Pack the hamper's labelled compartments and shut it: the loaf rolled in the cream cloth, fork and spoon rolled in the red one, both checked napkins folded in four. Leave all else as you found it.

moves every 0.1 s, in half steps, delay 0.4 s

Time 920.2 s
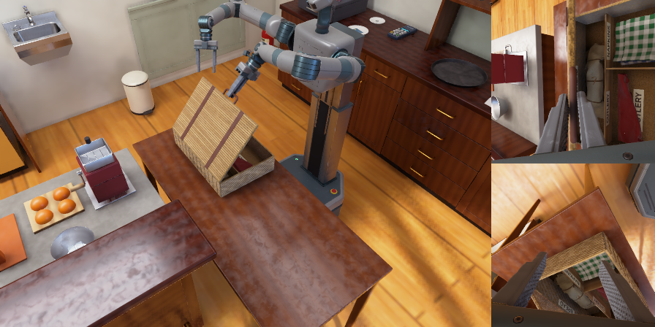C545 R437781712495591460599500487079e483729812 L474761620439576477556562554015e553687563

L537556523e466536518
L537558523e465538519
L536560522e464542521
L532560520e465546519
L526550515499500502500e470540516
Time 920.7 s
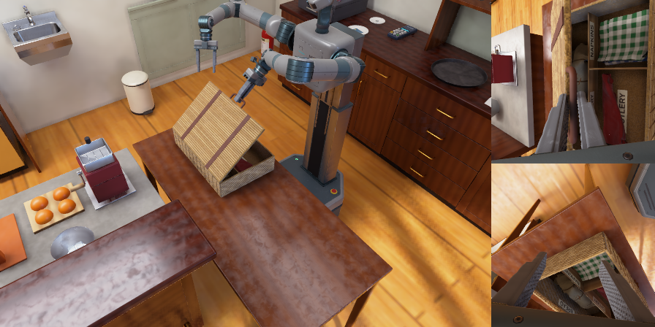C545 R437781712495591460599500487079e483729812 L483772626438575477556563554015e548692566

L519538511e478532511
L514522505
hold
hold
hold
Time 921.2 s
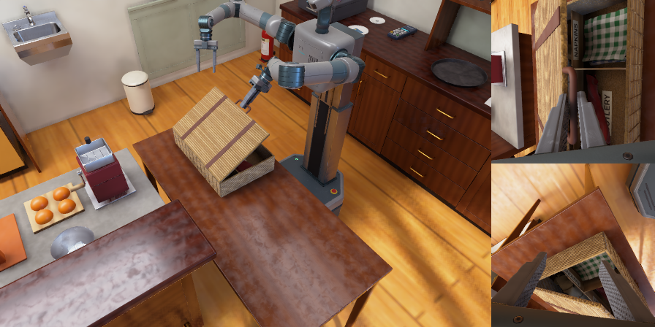C545 R437781712495591460599500487079e483729812 L489785631438575476556563554015e540700570

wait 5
L507506500
L511516502
L517530507
L518540510
L521548512
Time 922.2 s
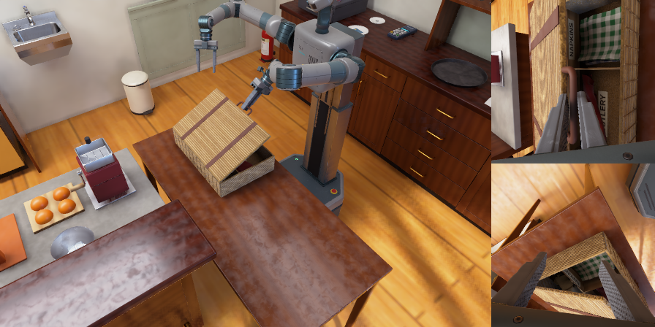C545 R437781712495591460599500487079e483729811 L491788631438575476556564554015e539702571

L519550511501500503500e475546522
L518552510
L516552509
L516552509
L514552507499498502500
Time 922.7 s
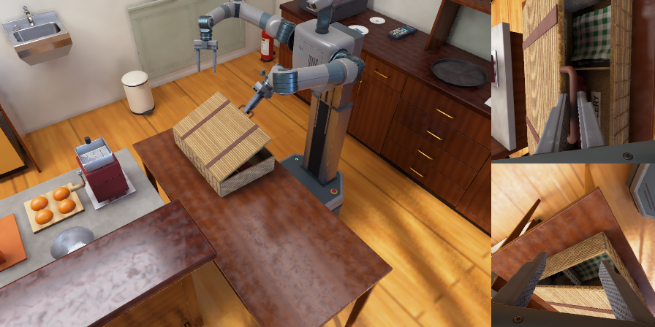C545 R437781712495591460599500487079e483729811 L494796633438574476555564554015e536709572

L513552506
L511552505
L509552504e489546512
L509552504e490542510
L508544503e492534512
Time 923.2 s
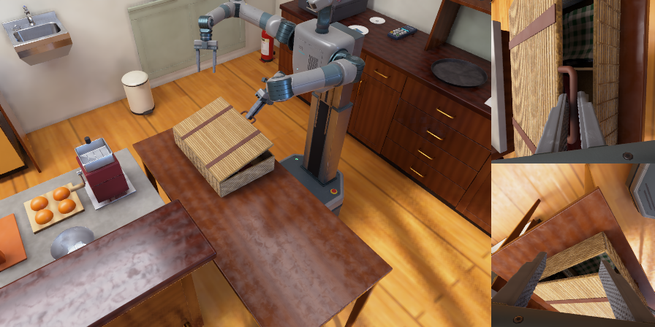C545 R437781712495591460599500487079e483729812 L496807635437574476554565554015e531719575

L507532500
L506516499
hold
L503500499
hold
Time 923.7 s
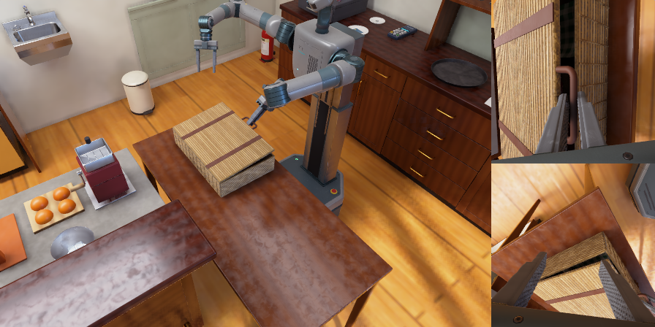C545 R437781712495591460599500487079e483729812 L498818636437573475554565554015e529729578

L503498499499500502500
hold
hold
hold
L503500499
L503504499
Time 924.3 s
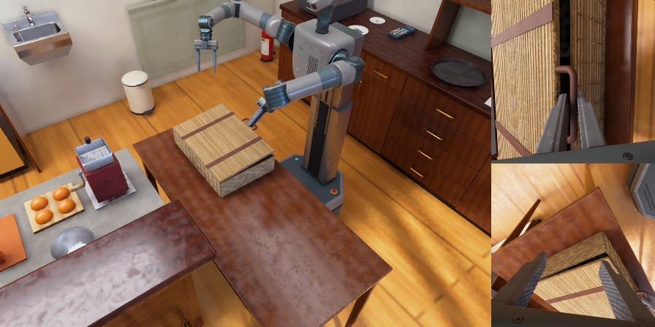C545 R437781712495591460599500487079e483729811 L498820636436573475554565554015e528731579

L503508499
L503510499
L503510499
L503512499
L503512499
L503512499
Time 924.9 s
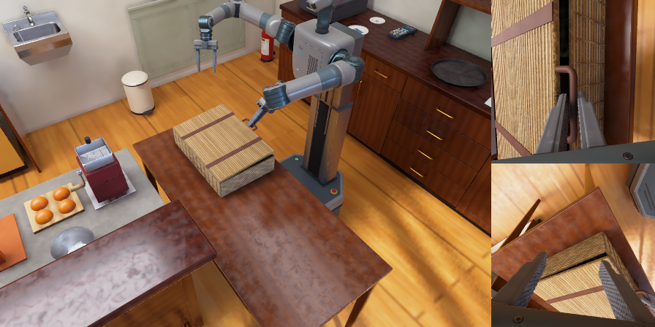C545 R437781712495591460599500487079e483729811 L498821636436573475554565553015e528732579

L503510499
L503510499
L503510499
L503510499
L503510499
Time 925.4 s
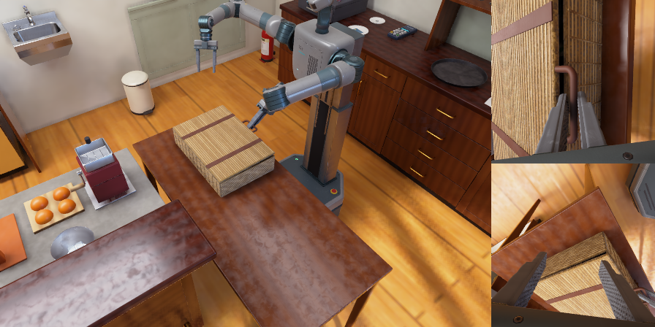C545 R437781712495591460599500487079e483729811 L498824636436573475554565553015e528735579

L503512499
hold
L503504499
hold
hold
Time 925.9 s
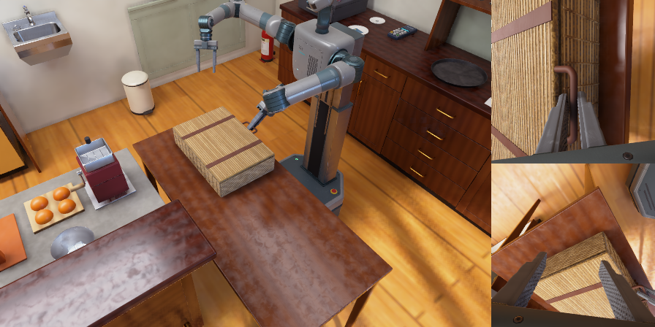C545 R437781712495591460599500487079e483729811 L498826636436573475554565553015e528737579

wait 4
L502500501
hold
hold
hold
L508492503500500500507
L512484504500500500509
L514480505
L517478504500500500511
L529468508e494480508
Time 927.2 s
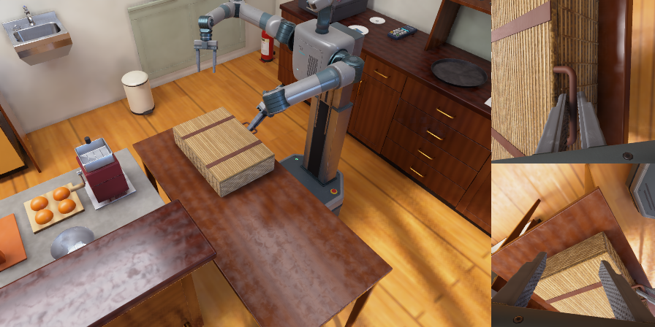C545 R437781712495591460599500487079e483729811 L498828636436573475554565553016e528738580

L536452511501500498509
L537438506504504491500
L531430494507508483509
L526426484509510477500
L526426479510510475508e554396435
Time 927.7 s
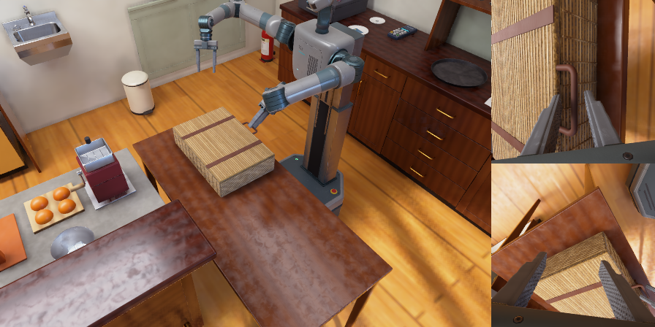C545 R437781712495591460599500487079e483729812 L501823637436573475554565553044e528737580

L529426476510510475500e564396432
L530428474510510475507e572400435
L529430472508512474500
L530430467508512474507
L527432460507512473500
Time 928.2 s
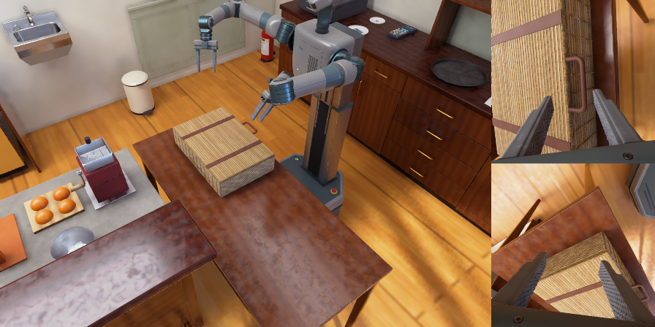C545 R437781711495591460599500487079e483729811 L507808635446582482565554553061e533721572

L527434458507512473507
L525438454508512474500
L525440449508512474506
L523442445507512476500
L524446444507510476503e578474461
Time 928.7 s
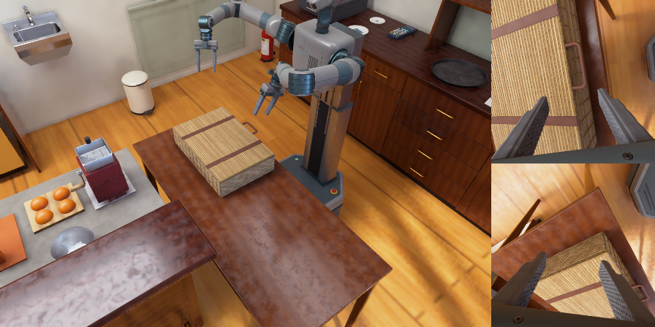C545 R437781712495591460599500487079e483729812 L513794628462592491579537549082e550701558

L521458452505508479500
L516468463503506485500
L510482478501504491500
hold
hold
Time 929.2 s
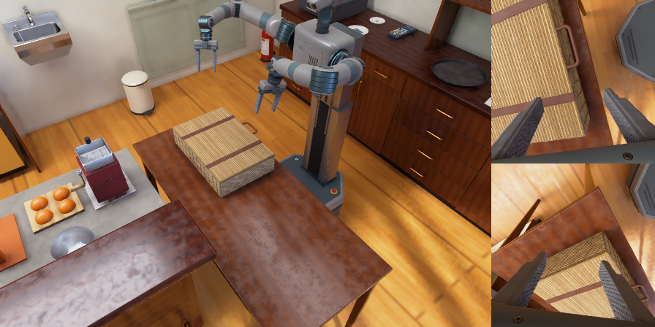C545 R437781712495591460599500487079e483729812 L518781617479598499588519544091e569692547

hold
hold
hold
hold
hold
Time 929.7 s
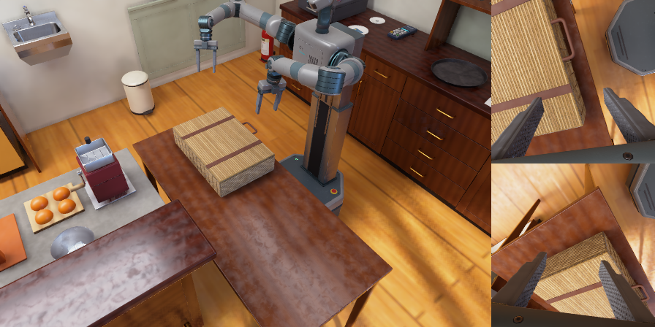C545 R437781712495591460599500487079e483729812 L519778614485599500590514542091e575690545

hold
hold
hold
hold
hold
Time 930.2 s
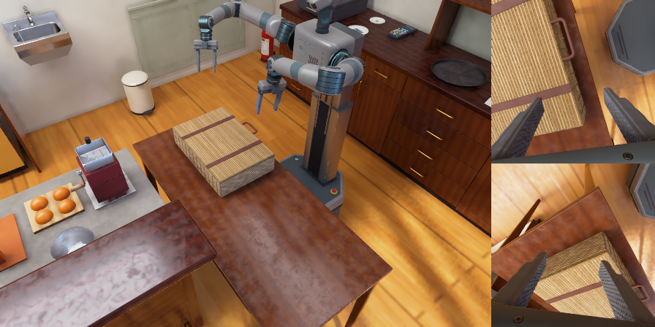C545 R437781712495591460599500487079e483729812 L519778614485599500590514542091e575690545

hold
hold
hold
hold
hold
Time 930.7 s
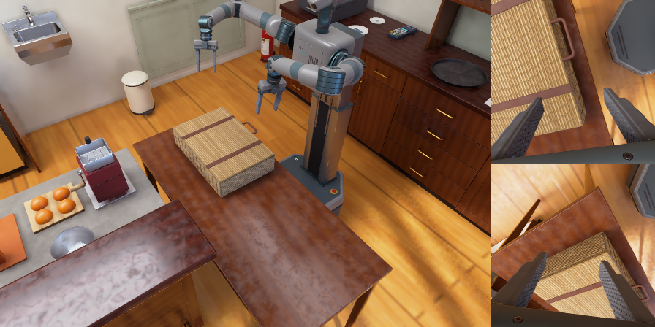C545 R437781712495591460599500487079e483729812 L519778614485599500590514542091e575690545

done
